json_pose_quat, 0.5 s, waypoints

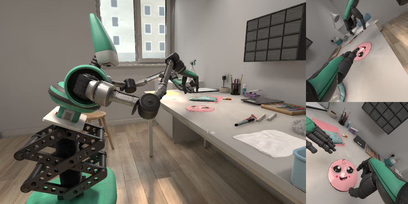R 701 -129 859, 12 0 -99, 99 0 12, 39, tips 15 10 124, 15 84 125, 6 44 74, -10 40 66, -21 39 59. L 732 89 788, 7 -19 -98, -34 92 -21, 30, tips 56 -104 75, 27 -144 97, 4 -153 101, -18 -145 97, -40 -124 84. Camera 213 -1064 1009, 25 95 -20, 96 -26 -2
{"right": {"position": [0.701, -0.129, 0.859], "rotation": [0.044, 0.705, 0.707, 0.043], "gripper": 0.039, "thumb": [0.015, 0.010, 0.124], "index": [0.015, 0.084, 0.125], "middle": [0.006, 0.044, 0.074], "ring": [-0.010, 0.040, 0.066], "little": [-0.021, 0.039, 0.059]}, "left": {"position": [0.732, 0.089, 0.788], "rotation": [0.019, -0.174, 0.979, -0.103], "gripper": 0.030, "thumb": [0.056, -0.104, 0.075], "index": [0.027, -0.144, 0.097], "middle": [0.004, -0.153, 0.101], "ring": [-0.018, -0.145, 0.097], "little": [-0.040, -0.124, 0.084]}}

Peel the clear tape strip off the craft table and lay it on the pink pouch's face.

{"done": true}
